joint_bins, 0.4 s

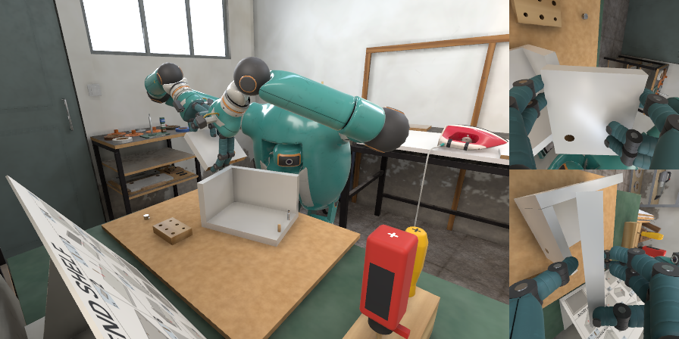R joints 126 82 -74 115 129 -54 -23, 460 -56 242, 12 70 -70, 7 70 71, 36, tips 0 -27 146, 12 26 146, -12 26 146. L joints 111 53 -52 88 -60 75 -36, 509 -31 229, -11 -70 -71, -12 -70 71, 104, tips 0 60 146, 12 -61 147, -12 -61 147. Torso joints 392. Base. Camera 1002 434 391, -79 -51 -32, -54 84 -3

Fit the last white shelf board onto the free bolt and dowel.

128 128 128 128 128 128 128 21 128 139 128 128 118 128 128 118 128 128 128 128 128 128 128 128 179 128 128 128 128 128 128 128 128 128 128 128 128 128
